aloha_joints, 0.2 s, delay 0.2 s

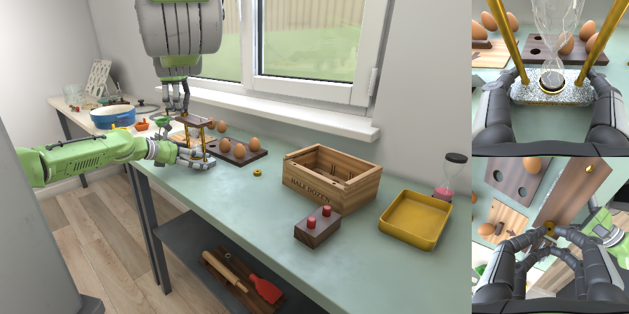R joints -31 34 27 47 127 139 -25, 564 89 181, 1 0 -100, -100 -4 -1, 9, tips 19 -12 144, 18 13 145, -18 5 142, -18 -6 142. L joints -9 -14 4 90 60 -30 38, 532 40 30, 77 -47 -42, -52 -85 0, 104, tips 18 64 149, 18 -55 151, -18 -73 146, -18 79 143. Torso joints 823. Base. Camera -190 -322 390, 87 25 -43, 26 -96 -4
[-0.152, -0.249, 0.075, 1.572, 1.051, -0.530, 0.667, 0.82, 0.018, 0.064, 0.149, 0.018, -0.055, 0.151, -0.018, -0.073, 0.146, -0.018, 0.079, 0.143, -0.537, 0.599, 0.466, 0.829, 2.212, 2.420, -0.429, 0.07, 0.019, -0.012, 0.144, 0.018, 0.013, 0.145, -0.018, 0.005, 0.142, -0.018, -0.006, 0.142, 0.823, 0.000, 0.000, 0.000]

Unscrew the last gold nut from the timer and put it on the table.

[-0.150, -0.248, 0.076, 1.571, 1.055, -0.535, 0.666, 0.70, 0.018, 0.060, 0.150, 0.018, -0.039, 0.152, -0.018, -0.049, 0.152, -0.018, 0.049, 0.151, -0.536, 0.463, 0.682, 0.736, 2.228, 2.405, -1.369, 0.00, 0.018, 0.006, 0.135, 0.018, -0.016, 0.128, -0.018, -0.016, 0.129, -0.018, 0.014, 0.130, 0.823, 0.000, 0.000, 0.000]
